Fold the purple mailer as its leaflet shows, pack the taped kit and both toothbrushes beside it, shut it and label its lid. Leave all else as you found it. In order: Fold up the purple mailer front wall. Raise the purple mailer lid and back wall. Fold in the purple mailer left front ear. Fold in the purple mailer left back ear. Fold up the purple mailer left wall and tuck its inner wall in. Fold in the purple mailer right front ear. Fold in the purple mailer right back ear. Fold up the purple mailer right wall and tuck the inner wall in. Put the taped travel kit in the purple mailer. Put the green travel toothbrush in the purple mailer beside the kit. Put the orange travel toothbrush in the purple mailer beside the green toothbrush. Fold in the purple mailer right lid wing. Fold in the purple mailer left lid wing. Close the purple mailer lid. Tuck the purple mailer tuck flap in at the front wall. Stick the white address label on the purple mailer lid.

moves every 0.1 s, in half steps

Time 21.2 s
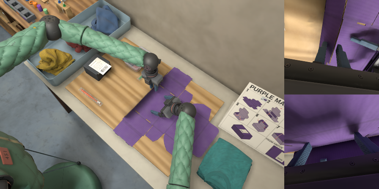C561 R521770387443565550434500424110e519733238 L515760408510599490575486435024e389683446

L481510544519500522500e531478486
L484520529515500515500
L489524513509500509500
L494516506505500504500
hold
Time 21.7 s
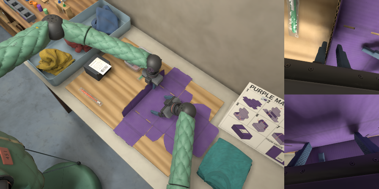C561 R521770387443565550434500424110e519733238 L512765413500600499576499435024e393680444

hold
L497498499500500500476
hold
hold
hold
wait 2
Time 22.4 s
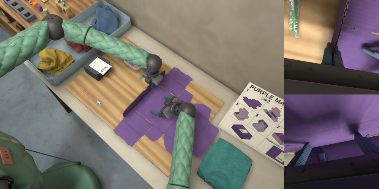C561 R521770387443565550434500424110e519733238 L512765413500600499576499435002e393680444

R507512487
R520494478 L497496499
R531466469
R533440464
R527426462500500496500 L490492503499500503500
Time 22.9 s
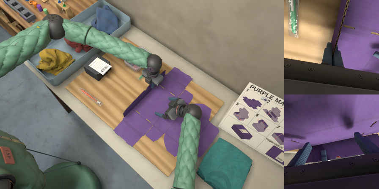C561 R528765381444567549434500425110e522728232 L513765413500600500576499435002e392679445

R515430469503500494494 L488486507497500506500
R510430472507502492500 L483480511494500510500
R504436473510502490490 L483480514492500511500
R503436471515500485500 L480476518491500514500
R503440471516500483496 L481474519491500516500
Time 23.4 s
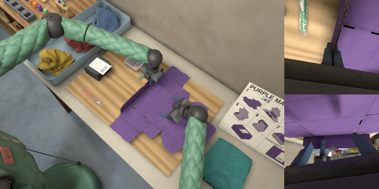C561 R530747373450568554434511426100e524721221 L509761416492600495575502434002e392678446

R502444470516502483500 L480472522492500518500
R503446467517502482495 L477472524492500518500
R504448461519502481500e497478449 L478472526490502519500e521494489
R507448458519502481495 L478472528490502519500
R510454451520502478500 L479472529490502519500
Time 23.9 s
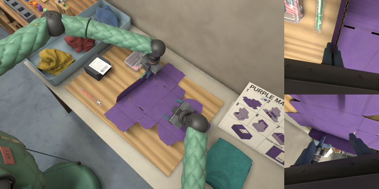C561 R532734365462566565437532430086e524714205 L505754422478597487574508433002e393675445

R510460447523502476494 L479476529489502517500
R511468444524502473500 L483476527489502517500
R510476442524502473493 L484478525491502516500
R511482440526502472500 L486480524492502515500
R511488437528502471494 L486482524493500513500
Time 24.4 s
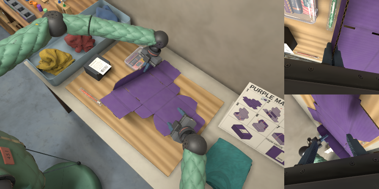C561 R536726348480556580448563442073e518705182 L500748430463590479570513430002e395674444

R511500440528502471500 L490486519495500512500
R512514441526502472493 L491490514494500510500
R511532444524502473500e471470443 L495494507
R509544450522502477500e476474456 L495496503
R504546466517502484500e481504478
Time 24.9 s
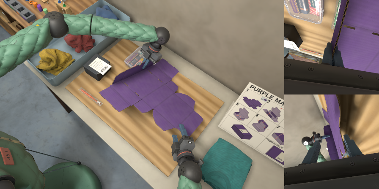C561 R539731333493540591465585460060e509692162 L499746433458587476569514429002e397674443

R501546488510502490500e485542501
R497538536e499584539
R494532574501500497496e514600572
R494522585
R496510573500500500490
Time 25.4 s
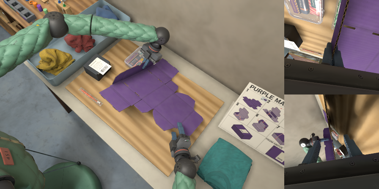C561 R539742343496536593469588465056e510707170 L499746433458587476569515430002e397674443

R498502551
R497500536
R497498520
hold
hold
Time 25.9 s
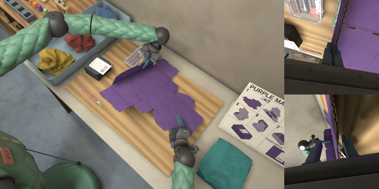C561 R539743352496536593469588465050e512713178 L499746433458587476570515430002e397674443

R497496499499500498460
R497496499499500498460
R497496499500500500460
R496496500500500500475
hold
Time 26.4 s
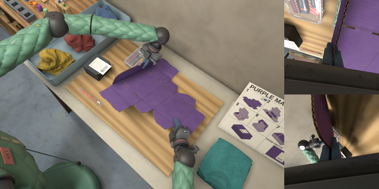C561 R539743352496536593469588465003e512713178 L499746433457587476569515430002e397674443

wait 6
L496498497
hold
hold
hold
R501480506492494489500 L495494496504502503500
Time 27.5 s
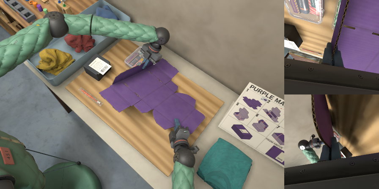C561 R539743352496536593469589465003e512713178 L499746433457587476569515430002e397674443

R502460512485486476500 L494492494509504504500
R502436521477478462500 L493488490510504501500e523488488
R496422530473474453500 L490488490510502497500
R487406539471474447500 L487486489509500491500
R473406542473474446500 L484486488507498487500
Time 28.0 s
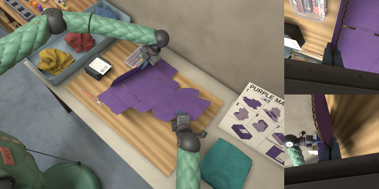C561 R540727358496555583507584445003e520706188 L497744432458590486567521429002e395670444

R456402549472476444500 L486484487504496482500
R440408553474476444500 L486484487502494478500
R420416559473478442500 L485488485500494475500
R410430560476480443500 L485492485500494475500
R404450559479480445500e531492629 L485498485501490472500
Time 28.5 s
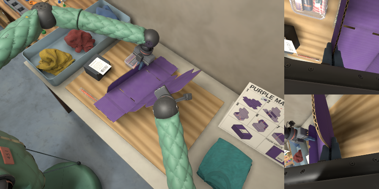C561 R525705370516573567556549433003e531701215 L494743429475596490573512433002e382668452

R405470556481476449500e523492622 L483502484501486472500e451512522
R407492550485474451500e513498609 L481508481501482472500
R409512542487472455500 L480512479501478472500
R419530530492470459500 L480516476502474474500
R427538521494468464500 L479516473502472474500
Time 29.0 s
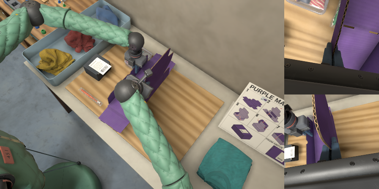C561 R503704382536571561583505445003e535699239 L489746425500599490584495447002e367671458

R445544507498466471500 L478514468501468477500
R462542498501464481500 L480510468502466478500
R481538490503460489500 L482508462501464481500e473516505
R497530486503458494500 L483506459500462484500
R511516483503456501500 L486500457501460490500
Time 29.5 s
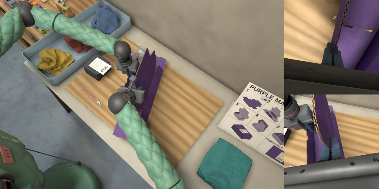C561 R497714381531564570595483473003e534700231 L483750418517598494595482474002e356675461

R523506483501454506500 L487498455502458495500
R530500484502454508500e500456425 L492496452503458496500
R532500483500454509500e502448436 L493496449503456496500
R533500485499454507500e501452452 L494496447503456496500
R530498488499454507500e501466468 L495496448504456498500
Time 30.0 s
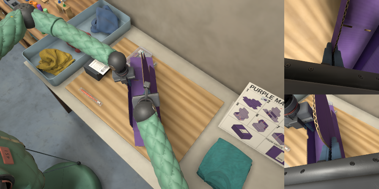C561 R506716376503564577598483511004e534689212 L481750405520598501597480512002e357677460

R531498490499452507500 L498498446504454498500
R531496490499454507500 L503498446504456498500
R530496493498454508500 L505496445502456499500
R525498496497456506500 L506496449502458499500
R523498497497458506500 L509496450504458498500e559514475
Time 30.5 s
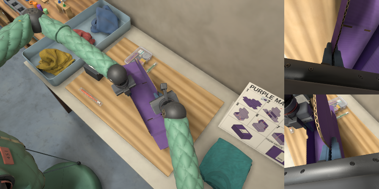C561 R516716373473564572586483548003e534684208 L481750391518598508586481548003e367681457

R521498498497460506500 L511498453504460500500e559512475
R517504498497462506500 L512502455504464500500e558516473
R515510499497462506500 L512510459504464500500e556522472
R513518500496466505500 L514518463503468501500
R513526502494470506500 L514524467503472501500
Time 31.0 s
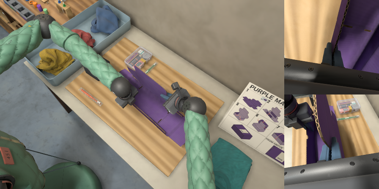C561 R523718373452564560567483572003e535689215 L485753379514598513566481572002e379685451

R514526509490472510500 L513530473501474502500
R517522518486476512500 L511534478498478505500
R521516530480482513500 L509534486495482507500
R524514540476486515500e509506604 L507532492492488507500
R523510547475492516500e508498612 L504526500490492507500
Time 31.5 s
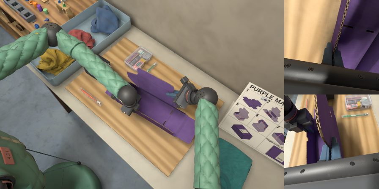C561 R530724380438564544555496583003e537692232 L487762373508599510554487583002e385694446

R524502548475496516500 L502518504490496507500
R524502548474498514500 L500508504489500506500
R521502548474498512500 L500502504489500506500
R517502541481498510500 L500498504491500505500
R512504530486500508500 L499498503493500504500
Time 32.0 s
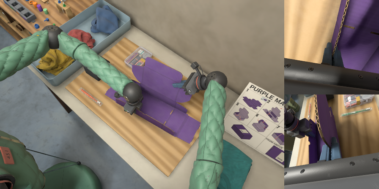C561 R538724392429563531552519583003e537691254 L488765374501600501554499584002e384697445

R503508514490500503500
R496510505
hold
R492510498
hold
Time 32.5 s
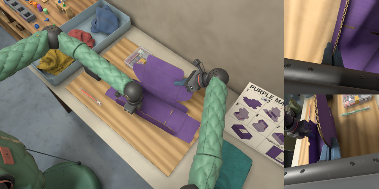C561 R539724394428562529552522582003e537691258 L488765374500600500554500584002e384697445

hold
hold
L498496501500500500512
hold
hold
hold
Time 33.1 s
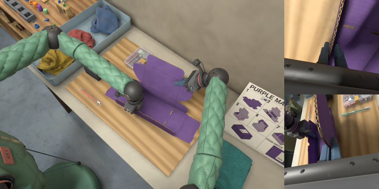C561 R540724394428562529552522582003e537691258 L488765374500600499554501584015e384697445

L498496501500500500507
L495494503
L485486506
L458464518
L430442531e443468538
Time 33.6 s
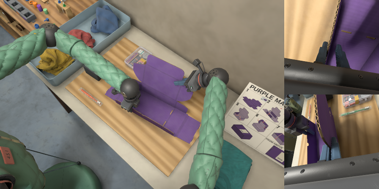C561 R540724394428562529552522582003e537691258 L483760377500600500554500584022e381695447

L415438532
L409450524500500500493
L412472502
L423494480
L446530472
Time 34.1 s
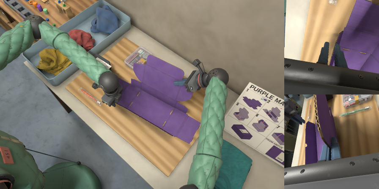C561 R539724394428562530553522582003e537691258 L461753378501600500554500584015e363690456

L470556478500502500525
L496548500
L515524524500500500539e504508495
L536506533e516496496
L547500529500500500517e529496491
